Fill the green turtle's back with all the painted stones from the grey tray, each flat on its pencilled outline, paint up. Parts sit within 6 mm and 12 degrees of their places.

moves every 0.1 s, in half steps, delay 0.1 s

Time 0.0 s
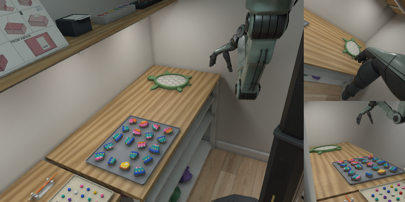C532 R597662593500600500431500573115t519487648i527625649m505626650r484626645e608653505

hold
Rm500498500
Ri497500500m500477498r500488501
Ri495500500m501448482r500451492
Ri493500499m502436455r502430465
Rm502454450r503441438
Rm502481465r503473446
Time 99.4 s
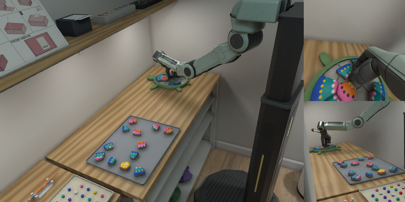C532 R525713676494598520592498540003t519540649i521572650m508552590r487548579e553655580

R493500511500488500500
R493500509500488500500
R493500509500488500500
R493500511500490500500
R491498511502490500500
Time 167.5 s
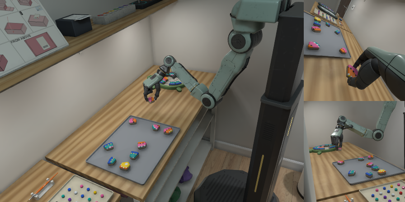C532 R488700584484599494405483473022t520526648i520581650m508554576r486552567e577686544

R542500618503552506500
R542500618503550506500
R542500618503550508500
R542500618505552508500
R542504618505552506500
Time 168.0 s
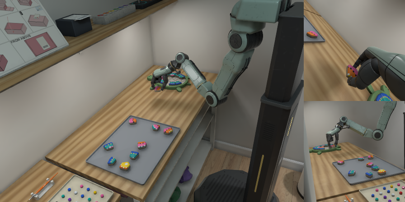C532 R499700618477597503405476520022t520526648i520581650m508554576r486552567e583687548

R542504618505552506500
R540504619507552505500
R540504617507552505500
R540504619509552505500
R539506615509550505500
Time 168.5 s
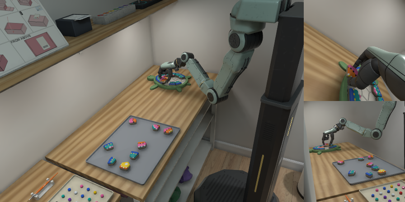C532 R511701651476596517427470561022t520526648i520581650m508554576r486552567e584685553

R534506601508544503500
R526504584506538501500
R518502563506528501500
R510502543506520499500
R504500522
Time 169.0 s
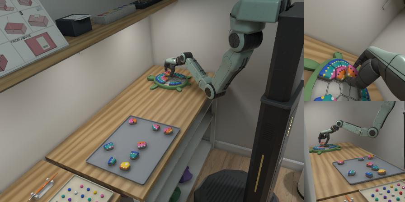C532 R519703674481594529453465581022t520526648i520581650m508554576r486552567e582681560

hold
R498500498502502500500
hold
hold
hold
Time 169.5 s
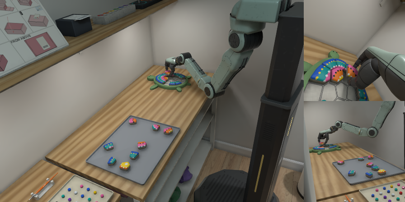C532 R520703676482593531456464582022t520526648i520581650m508554576r486552567e582681560

R498508500
R498518500498502500500
R500524500
R500524502
R500520500
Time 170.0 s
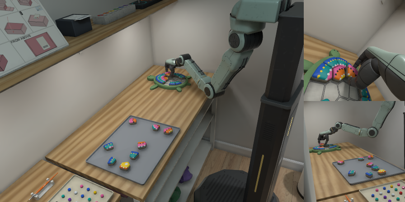C532 R519707676483594530456465583022t520526648i520581650m508554576r486552567e582682559

R500516500
R500512500
R500506500498500500500
R500502500
hold
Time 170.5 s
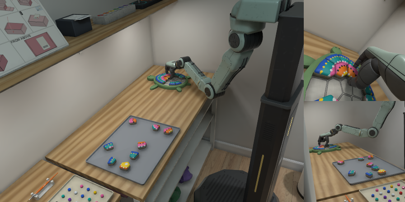C532 R519710676483594529456466583022t520526648i520581650m508554576r486552567e582682559

hold
R500500500t501512498i502488498
R500502500t500504499i500496499
R498500502t500499500i500501500
hold
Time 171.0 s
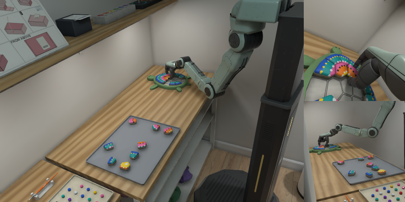C532 R519711677482594529457466583024t519525648i520582650m508554576r486552567e582682560

R498494504t500499500i500501500
R498486504i500502500
R498468502t500498500i499504500
R500456496t500494500i499509500m500499504r500498504
R500460478498494502500t500491500i500511500m500500507r500499506
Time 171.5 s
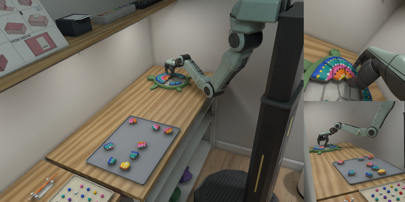C532 R519704677482594530457466583029t519522648i519587650m508553577r486551568e581681561

R498474458496488502500t500491500i500511500m500500507r500499506
R492484438494482501500t500495500m499500507r501499507
R486488423492476501500t500499500m499499506
R482494403490470503500m500499505r500498505
R479496388488464503500m500500503r500499503
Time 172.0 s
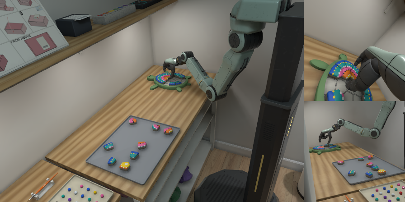C532 R516699658476595521442469576041t519514648i519598650m508552588r487549578e584685553

R478498378486462501500
R478500378486462501500
R476502380486462501500
R474502378486460499500
R476504378486460497500
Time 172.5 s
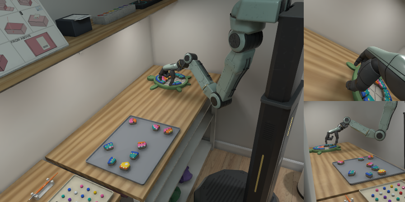C532 R510699624472596501419476554041t519515648i519598650m508553589r487549580e588689542

R476504378486462497500
R474506378484462498500
R474506378485462495500
R474508378485462495500
R474508376485462495500
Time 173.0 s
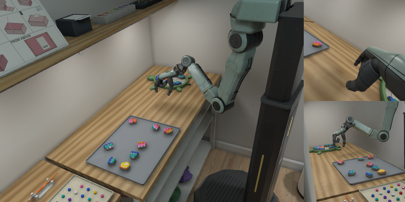C532 R504701590479596481404484525041t519515648i519598650m508553589r487549580e589691535

R474510378487462493500
R474512378487464493500
R472512376487464493500
R472512376489464491500
R472510376489464491500
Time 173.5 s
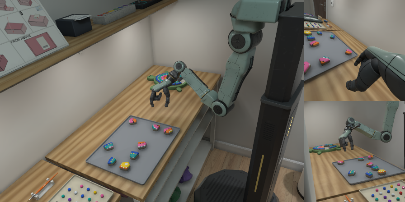C532 R497704556495594467401492492041t519515648i519598650m508553589r487549580e587692529

R472508378489464491500
R475506392491468493500
R479504412493474495500
R485510433493482495500
R489516453494488497500
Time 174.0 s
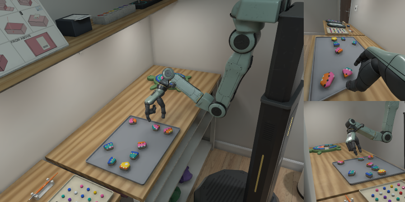C532 R492706529512592463406498467041t519515648i519598650m508553589r487549580e581691527

R493512475496494498500
hold
R500500500
hold
hold
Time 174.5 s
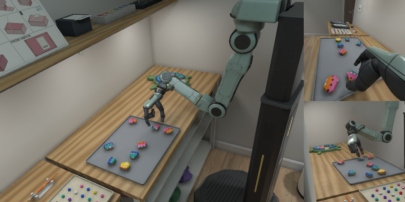C532 R492707526513591461407498464041t519515648i519598650m508553589r487549580e581691526

R500516500t500504500i500497500
R500530498t500505500i500495500
R502534498t500505500i500495500
R502530500t500504500i500495500
R500522500t500504500i500495500
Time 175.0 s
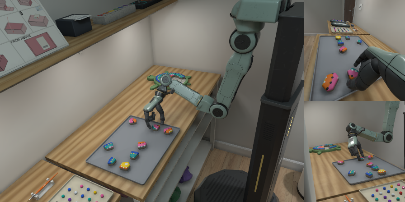C532 R492714525513591461407498464034t519520648i519592650m508553589r487549580e583692525

R498514500i500495500
R500506500t500503500i500495500
Rt500503500i500494500
Rt500504500i500494500
Rt500504500i500499500
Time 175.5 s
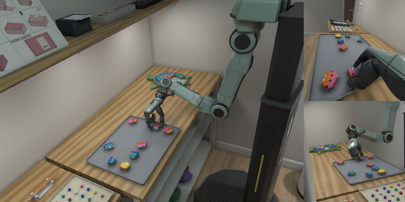C532 R492716525513591461407498464026t519524649i520586650m508552589r487549580e584692525

Rt501505500i501494499
Rt501510498i502489497m500500496r500500497
Rt501514497i502483496r500500496
R500494500t501515497m500500496
R500484500t501516497m500500496r500500497
R500470500m500500496r500500497
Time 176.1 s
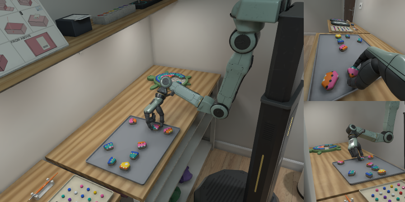C532 R492714525513591461407498464025t519525649i520584650m508553584r487549575e583692525

R500462502500502500500m500500496r500500497
R503458512500508500500m500500496r500501497
R509462525500518500500m500500496r500501497
R516470541500530500500
R521480554500538500500m500501497r500501497
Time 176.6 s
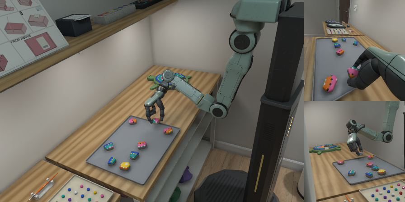C532 R493705531508591460403498477025t519525649i520584650m508553578r487550571e585692526

R527490568500548500500
R530496577500558500500
R532498583500562500500r500501499
R532498583500562500500
R532496581500562498500
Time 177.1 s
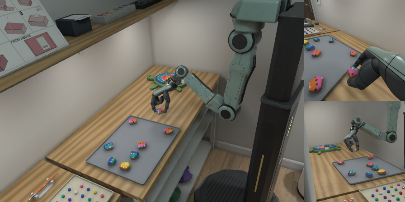C532 R501703552485591461405498530025t519525649i520584650m508554576r487551568e597693520

R532496581502562498500
R530498581502562500500
R530498581502562500500
R530496581502564498500
R530498579502564498500
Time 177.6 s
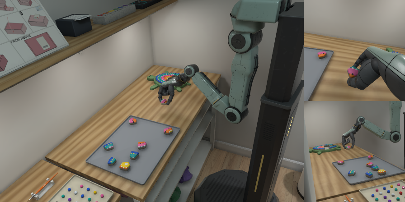C532 R508701575467591475438499578025t519525649i520584650m508554576r487551568e602694515

R528500580502562500500
R528500582502562500500
R528500582502564498500
R526500580502564498500
R526502578502562500500
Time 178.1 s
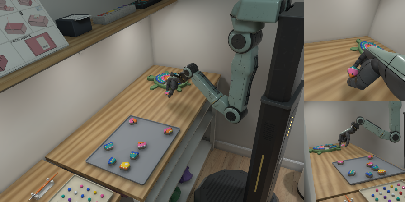C532 R516701598458591498493499600025t519525649i520584650m508554576r487551568e600694517

R526502580502562500500
R526502580502564498500
R524502580502564498500
R522502580502562498500
R522502580500562498500
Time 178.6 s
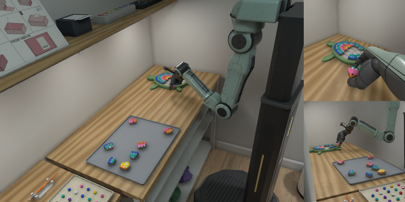C532 R523702621464591522549499587025t519525649i520584650m508554576r487551568e588692528

R522504582500564498500
R522504582500564498500
R522504582500564498500
R520502580502562498500
R520502576502558498500
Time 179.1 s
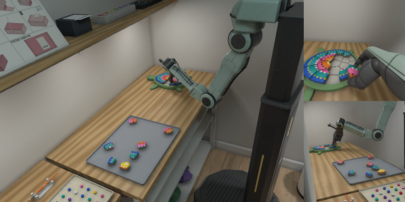C532 R530703644482591538590499544025t519525649i520584650m508554576r487551568e571683547

R519500572500554498500
R516498565500550498500
R516496559500544500500
R513502547500536500500
R509508535500526500500
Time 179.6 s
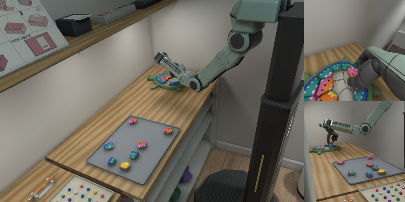C532 R536704662502591542600498500025t519525649i520584650m508554576r487551568e558668568

R506508522500516500500
R503504508
hold
hold
hold
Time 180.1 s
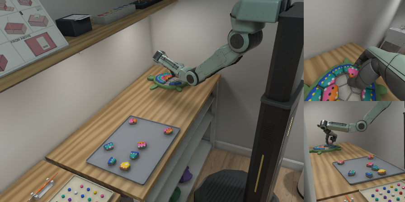C532 R537705664505591542600498493025t519525649i520584650m508554576r487551568e556664572

hold
R500510500
R502520498500500502500
R502524498
R500522500
R500518500
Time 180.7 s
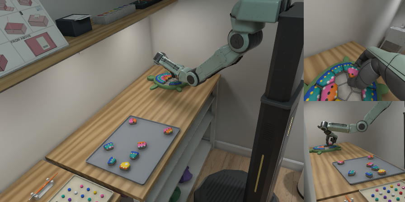C532 R537709664504591542600499493025t519525649i520584650m508554576r487551568e557664571

R500516500
R500512500
R500506500
hold
hold
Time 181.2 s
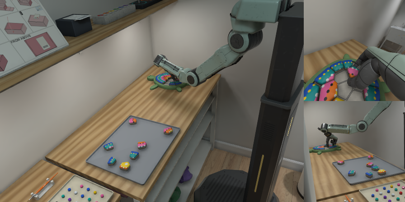C532 R537713664504591542600499493025t519525649i520584650m508554576r487551568e557665571

hold
R500502500t500508499i501493499
Rt500501500i500499500
Rt500499500i500501500
R500498500t500499500
R500494500t500499500
R500486500t500499500i500501500
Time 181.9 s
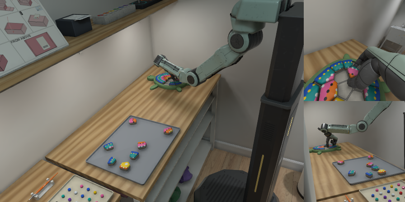C532 R537713664504591542600499493028t519523649i520586650m508554576r487551568e557665571

R500474500t500495500i500505500m500500501r500500501
R500466496500498500500t500492500i500510500m500499506r500498505
R492466483500490500500i500509500m500500507r500499506
R485472467498482500500t500497500m500500507r500499507
R477476450496472498500m500500507r500499506
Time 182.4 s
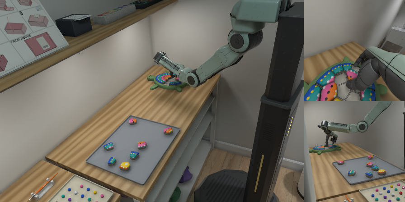C532 R535705662501591541600499498040t519515649i519596650m508553582r487550573e558668568

R470480437496464498500m500499506r500499505
R464488423496456498500r500499503
R457494412496450498500m500500502
R452498404494444499500r500500501
R450498396494438497500
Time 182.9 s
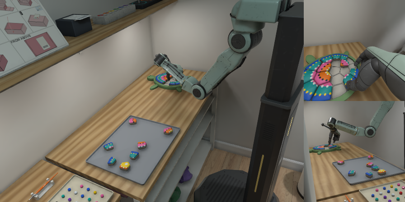C532 R525701641487593535593499538040t519515649i519596650m508552589r487548579e565681548

R447498391494436497500
R445500389494436497500
R443500389495434494500
R443500389495434494500
R441500389495434494500
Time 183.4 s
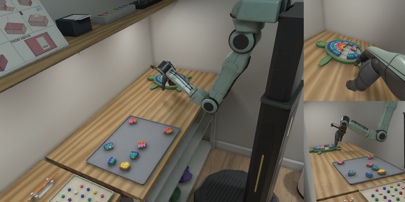C532 R510701611475595519554498584040t519515649i519596650m508553589r487549580e577689530

R441500391495434494500
R441500391497434494500
R439502389497434494500
R439502387497436494500
R439502387497434494500
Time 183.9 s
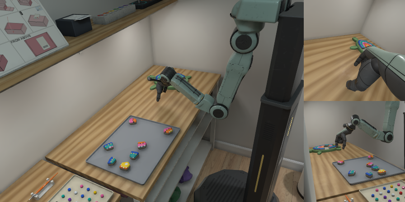C532 R494701579476597501495497600040t519515649i519597650m508553589r487549580e583692522

R439504389499434494500
R439504387501434494500
R439504387501434494500
R437504388502434496500
R437504386502434496500
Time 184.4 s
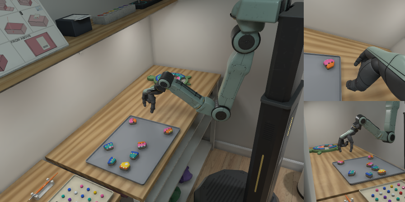C532 R478701548486599491437498578040t519515649i519597650m508553589r487549580e580691519

R437506386502434496500
R439506385502434498500
R439506385504434500500
R439506385504434500500
R438506383504436500500
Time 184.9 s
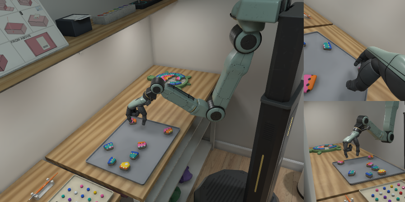C532 R462703516496599491404498526040t519515649i519597650m508553589r487549580e569688516

R438508383504436500500
R438508383504434500500
R438506383504434502500
R438504383504434504500
R443502393502440504500
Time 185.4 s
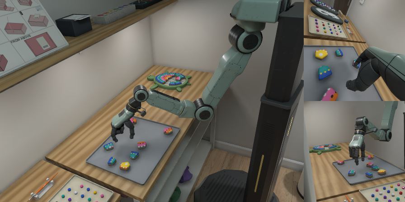C532 R446705485501600496406499465040t519515649i519597650m508553589r487549580e550679510

R451500408502448504500
R463502425500458504500
R473508446498470504500
R483512466498482502500
R490506485
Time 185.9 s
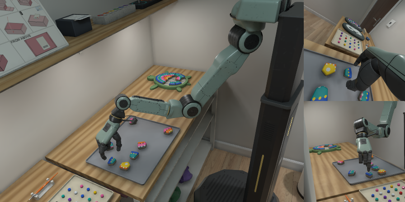C532 R436706464499600499428499430040t519515649i519597650m508553589r487549580e537669504

R498502498500498500500
hold
hold
hold
R498514502t500503500i500497500
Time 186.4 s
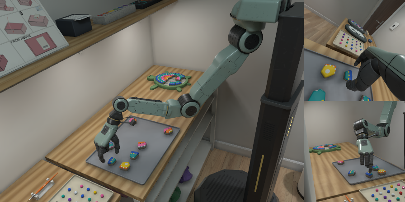C532 R435707463499600499430499429040t519515649i519597650m508553589r487549580e536669504

R498528502498498500500t500505500i500495500
R500534502i500495500
R500532502t500504500i500495500
R500522500t500504500i500495500
R500512500t500504500i500495500
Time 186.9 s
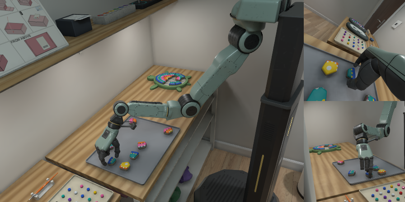C532 R435715463499600498430498428031t519521649i520590650m508553589r487549580e537670504

R500506500t500504500i500495500
Rt500504500i500495500
R502500500t500504500i500495500
Rt501502500i500498500
Rt501507498i501493498m500500498r500500498
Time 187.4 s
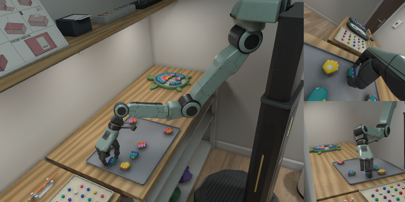C532 R435715463499600498430498428025t519525649i520585650m508553589r487549580e537670504

Rt502513497i502487497m500500496r500500496
R500498500t501515497i502485497
R500492500t501515497m500500496r500500496
R500484500m500500496r500500497
R500472500t501515497m500500496r500500497
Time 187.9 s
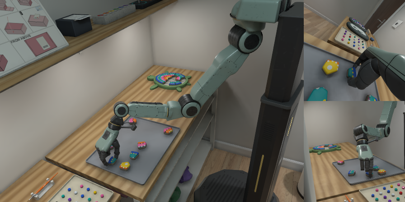C532 R435714463499600498430498428023t519526648i520584650m508553583r487549574e537670504

R500460504500502500500m500500496r500501497
R510458517500506500500
R517462532500514500500m500500496r500501497
R529472549498522502500
R539478567498528502500m500501497r500501497
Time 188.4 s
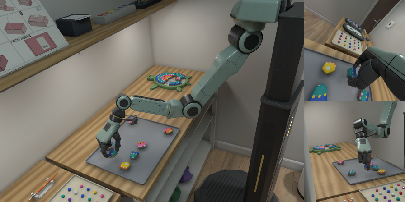C532 R439704470497600498423497436023t519526648i520584650m508553577r487550570e541674507

R551490585498534502500
R556496599498540502500
R561498605498544502500
R561496607498546502500
R561496607500546502500
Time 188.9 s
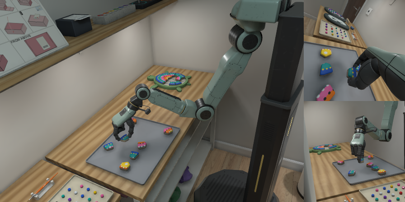C532 R454702496493600497405492469023t519526648i520584650m508554576r487551568e562686514

R561496607500546502500
R561498607500544502500
R561498607502544502500
R561498605502546502500
R561498605502546504500
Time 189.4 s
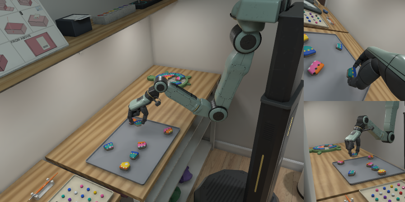C532 R470701525489599500401489512023t519526648i520584650m508554576r487551568e580691518

R559498607502544504500
R559498607504546502500
R561498607504546502500
R561500605504546502500
R561500605504546502500
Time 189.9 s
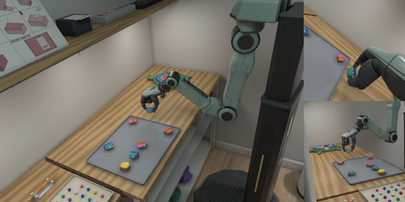C532 R487700555487599506416485552023t519526648i520584650m508554576r487551568e592693518

R559500605504546502500
R559502607504546502500
R559502607506544501500
R559502607506546501500
R559502607506546501500
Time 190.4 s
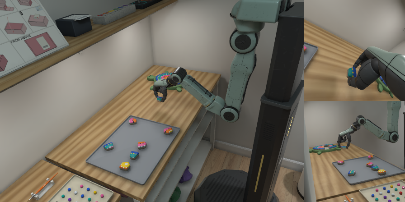C532 R503700584488598514445482581023t519526648i520584650m508554576r487551568e595693519

R559502607506546501500
R557502605506546499500
R557502607506546499500
R559504607506546499500
R559504607506546499500
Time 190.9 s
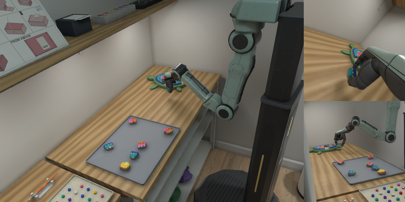C532 R519701613495598522484478596023t519527648i520583650m508554576r487551568e590693525

R557504607506546499500
R557504607506546497500
R557504607506546497500
R557504607508546497500
R555504605506544497500
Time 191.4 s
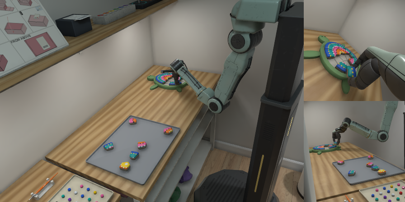C532 R536702642505596526526474593023t519527648i520583650m508554576r487551568e581689539

R549504592506538497500
R540504576506532497500
R530504557504524498500
R520500542502518498500
R510500521
